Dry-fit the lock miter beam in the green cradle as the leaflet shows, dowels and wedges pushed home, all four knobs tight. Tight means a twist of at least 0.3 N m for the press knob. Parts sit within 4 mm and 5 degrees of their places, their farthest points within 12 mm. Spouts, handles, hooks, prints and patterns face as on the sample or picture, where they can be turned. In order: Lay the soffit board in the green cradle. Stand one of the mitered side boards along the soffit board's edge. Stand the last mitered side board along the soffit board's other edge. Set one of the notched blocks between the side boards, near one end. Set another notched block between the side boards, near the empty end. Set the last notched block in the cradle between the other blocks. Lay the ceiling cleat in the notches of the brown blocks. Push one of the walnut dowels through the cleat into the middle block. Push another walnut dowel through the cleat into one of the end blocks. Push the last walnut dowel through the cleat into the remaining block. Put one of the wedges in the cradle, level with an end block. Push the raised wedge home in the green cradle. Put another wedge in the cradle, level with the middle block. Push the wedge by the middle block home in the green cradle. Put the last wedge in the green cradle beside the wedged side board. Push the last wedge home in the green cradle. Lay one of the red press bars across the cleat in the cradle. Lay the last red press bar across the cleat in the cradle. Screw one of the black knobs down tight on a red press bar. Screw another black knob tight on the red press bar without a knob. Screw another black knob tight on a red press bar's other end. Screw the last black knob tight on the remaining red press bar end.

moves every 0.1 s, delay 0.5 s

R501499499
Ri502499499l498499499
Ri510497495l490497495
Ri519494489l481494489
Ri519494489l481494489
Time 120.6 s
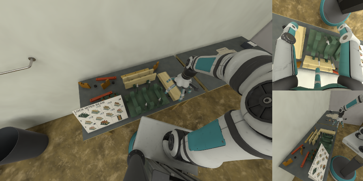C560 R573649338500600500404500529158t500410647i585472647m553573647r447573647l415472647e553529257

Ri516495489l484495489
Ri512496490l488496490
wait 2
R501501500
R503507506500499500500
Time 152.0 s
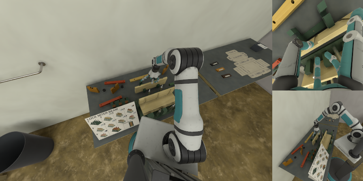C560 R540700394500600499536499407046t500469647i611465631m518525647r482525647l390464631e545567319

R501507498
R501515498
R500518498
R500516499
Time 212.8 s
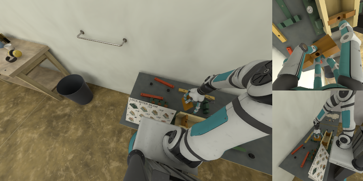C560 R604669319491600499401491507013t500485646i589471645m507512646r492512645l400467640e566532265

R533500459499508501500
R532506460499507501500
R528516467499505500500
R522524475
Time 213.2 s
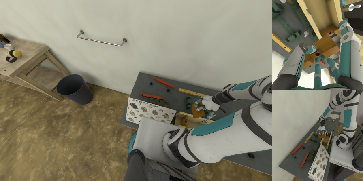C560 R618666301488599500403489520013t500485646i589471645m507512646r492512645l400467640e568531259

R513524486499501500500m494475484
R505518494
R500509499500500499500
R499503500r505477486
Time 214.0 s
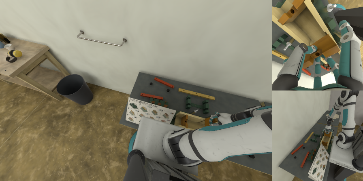C560 R636676279487599500406487532013t500485646i589471645m508512646r492512645l400467640e583536258

R499499500
R499499501
hold
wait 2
R499501499
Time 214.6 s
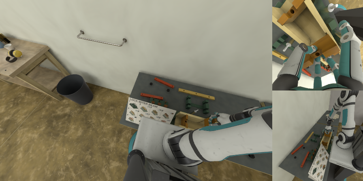C560 R636677279487599501406488532013t500485646i589471645m508512646r492512645l400468640e583536258

R498503499500499499500
R497504500499499498500m496474484r503477486
R497504500
R499504500
R500504499
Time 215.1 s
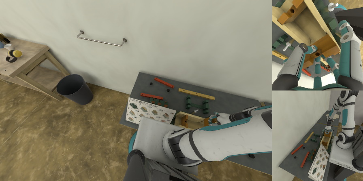C560 R636677280487599501406488532013t500485646i589471645m508512646r492512645l400467640e583536258

R500503500
R500501500
R501500500
R502500500
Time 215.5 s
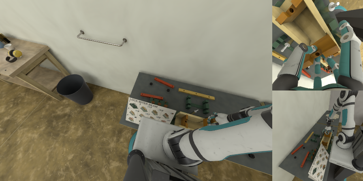C560 R635680280489599499406490531013t500485646i589471645m508511646r492512645l400467640e584536259

R502500501t500530477m497475484r502477487
hold
R500500500
R500500499500499498500
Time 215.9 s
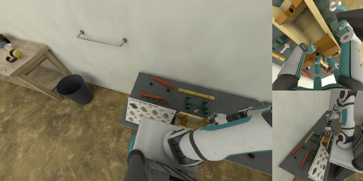C560 R635680280489599500406490531013t500485646i589471645m508511646r492511645l400468640e585536259

R499501499500497497500
R498501500499498496500
R496502500499499495500
R496503499500500494500
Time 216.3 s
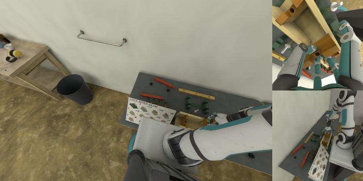C560 R636681280489599499406490531013t500485646i589471645m508511646r492511645l400468640e586537260

R496504499501500495500m498475485r501477488
R497504499501500496500
R497504499500500496500
R497503499500500497500
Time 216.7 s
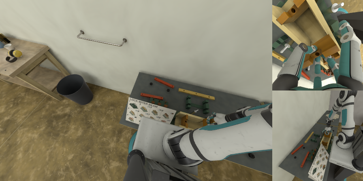C560 R635682280494600498404495529013t500485646i589471645m508511646r492511645l400468640e584536260

hold
R499500499
hold
hold
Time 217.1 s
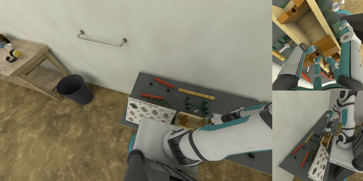C560 R634684280501600499404502529013t500485646i589471645m508511646r492511646l400468640e582535260

R499505499
R499511499500500499500
R499516499
R499518500
R500520500t500530476m499475485r500477487
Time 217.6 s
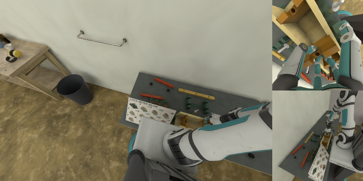C560 R634684280502600499404502529013t500485646i589471645m508511646r492511646l400468640e582535260

R500520500
R499519499
R499518499
R499516499
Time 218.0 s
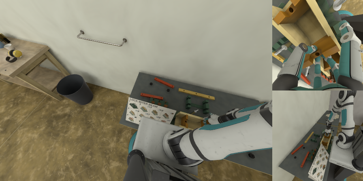C560 R633691280503600499404503529013t500485646i589471645m508511646r492511646l400467640e588538262

R500514499
R500511500
R499508500
R499504499m500475486r500477488
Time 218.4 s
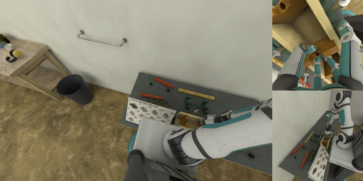C560 R633700280503600499404503529013t500484646i589471645m508511646r492511645l400468640e595543265

R499503499
hold
hold
R499501499
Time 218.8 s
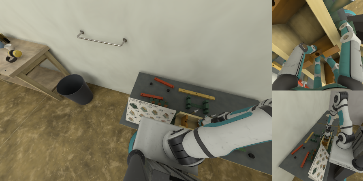C560 R633704280503600499404503529013t500485645i589471645m508511645r492511645l400468640e599546267

Rt500524483m497482490r503484492
R500500499t500509495m499494497r500494497
Rt500499500m501500500r499500500
Rm501500500r499500500
Rt500499500m501500500r499500500
Rm501500500r499500500
Rt500498500m503502500r498502500
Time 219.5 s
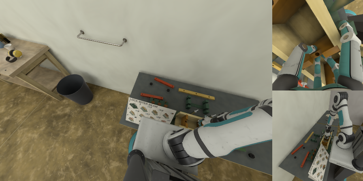C560 R633704280503600499404503529014t500484646i589471645m508512646r492512646l400468640e599546267

R500500500t500493500i508497496m507507500r494507500l496499497
Rt500490500i513496492m509509500r492509500l493498495
Rt500493500i516495490m506507500r494507500l490497492
Rt500498501i515495489m502504501r498504501l491497492
Ri511496492m500501501r500501501
Ri508497494l496498496
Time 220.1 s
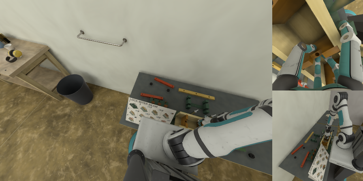C560 R633705280503600499404503529022t500480646i590471645m510515646r490515646l400467640e599546267

Rl497499497
R499498499i502499498
R499489499
R499477500500501500500t500499500i502499498m501501500r499501500
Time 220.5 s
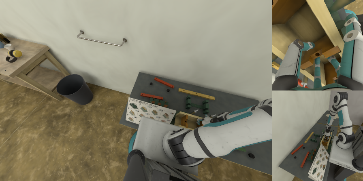C560 R633705280503600499404503529037t500473647i608465633m516522646r484522646l390464632e599546267

R500463501500504500500t500495500m503504500r497504500
R500454504500508500500t500492500i501500499m505506500r495507500
R501457511500518500500t500489500m506508500r494509500
R503467518500528500500m505507500r495507500
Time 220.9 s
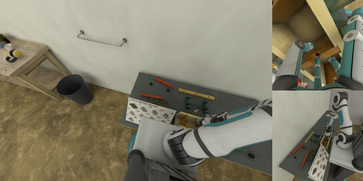C560 R633704280503600499404503529037t500474647i611464631m516521647r485521647l388463629e598545266

R505478523500533501500
R505486525501533501500i502499498
R506492526501533501500
R506495527500534500500
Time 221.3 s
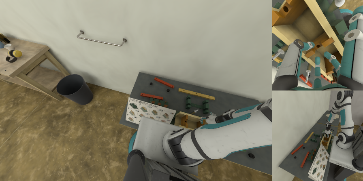C560 R634688281503600499407503538047t500468647i612463630m519525647r482525646l388463629e584536262

R505498527500534500500i501500499
R505500527501534500500
R505501527501534500500
R506502527501533500500
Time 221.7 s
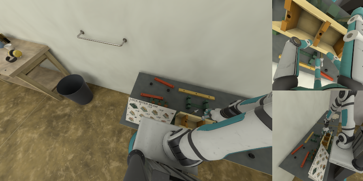C560 R636679291502600498435503576060t500462647i612464630m523531647r478531647l388463629e581535264

R506504527501533500500
R505504527501534500500
R505505527500534500500
R505506526500534500500
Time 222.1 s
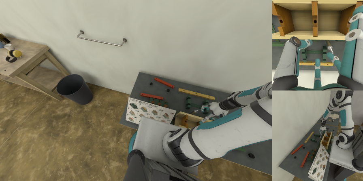C560 R638679303501600498480503598061t500462647i613463629m523531647r478531647l388463629e584538269

R505506526501534500500
R505506526501533500500
R505507525501533499500
R505508525501534499500
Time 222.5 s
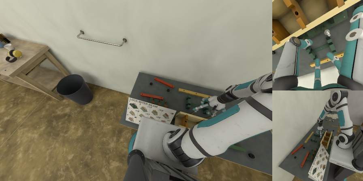C560 R641681316500600498535502594061t500462647i613463629m523531647r478531647l388463629e587542276

R505508525501534500500
R505508525501533500500
R504508525500533500500
R504509526500534499500
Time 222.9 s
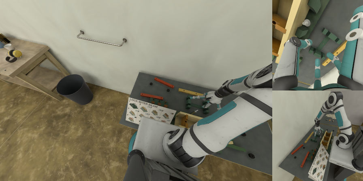C560 R643684326499600498571502570061t500462647i613463629m523531647r478531647l388463629e591547283

R505510525501534499500
R505510524501533500500
R505510524500533500500
R504511524500534499500
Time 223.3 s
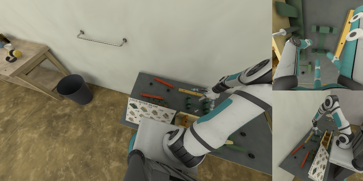C560 R645687337498600499596502528061t500462647i613463629m523531647r478531647l388463629e594553289

R504512524501534499500
R504513523501533499500
R504514523500533500500
R504515523500534500500
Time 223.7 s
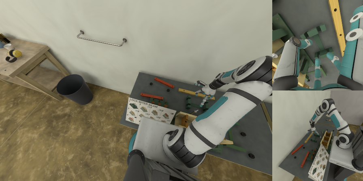C560 R647692348498600500598501478061t500462647i613463629m523531647r478531647l388463629e597561296

R505516522501534499500
R504517520501533499500
R503518519500533500500
R503519518500534500500
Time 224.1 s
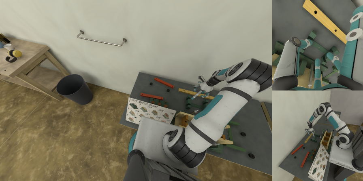C560 R649698359499600500575500434061t500462647i613463629m523531647r478531647l388463629e599569302

R503522516500534499500
R503524514500533499500
R502529512501529500500
R501533510501523500500
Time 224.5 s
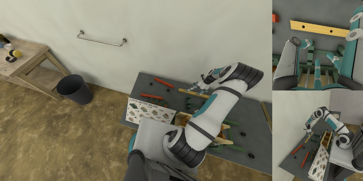C560 R651705369500600500535500406061t500462647i613463629m523531647r478531647l388463629e601580308

R501529505500513500500
R500520502500505499500
R500510500
hold
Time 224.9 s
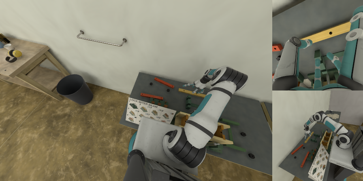C560 R653715376500600499486499401061t500462647i613463629m523531647r478531647l388463629e602592313

hold
hold
hold
hold
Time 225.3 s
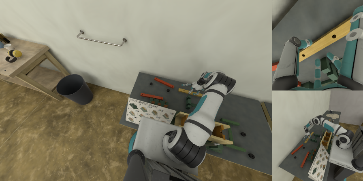C560 R653727378500600499469499405061t500462647i613463629m523531647r478531647l388463629e603601315

R499498498
hold
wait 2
R500505500
R500511500
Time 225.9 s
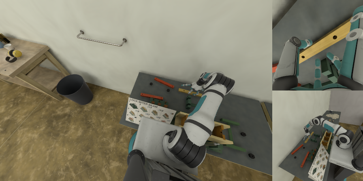C560 R653727378500600500470500405061t500462647i613463629m523531647r478531647l388463629e603601315

R499513500
R499510499
R500508499
R500507499
